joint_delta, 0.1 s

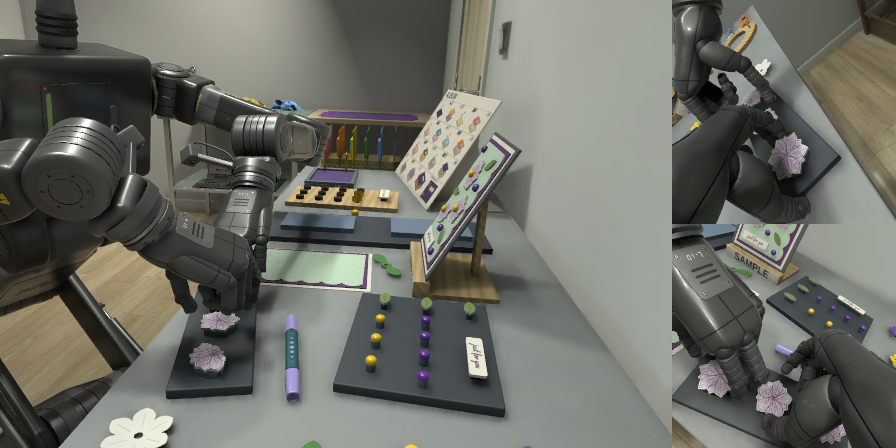R joints 80 44 -63 86 94 -65 1, 574 -147 51, -21 26 -94, 76 65 1, 32, tips 15 14 124, 15 79 125, 6 43 72, -10 41 64, -21 40 58. L joints 83 18 -74 91 71 -60 5, 524 -77 24, 3 -5 -100, -42 90 -6, 67, tips 15 -6 125, 24 -87 126, 6 -88 125, -10 -40 66, -22 -39 59. Torso joints 180. Base. Camera 956 -507 325, -50 80 -32, 84 54 3

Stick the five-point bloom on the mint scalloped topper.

R499499500498499501499501t500500500i500500500m500501501r500500502l500499501 L499497496494504493497498t500499500i500504500m500500501r500500500l500500500 B500500500
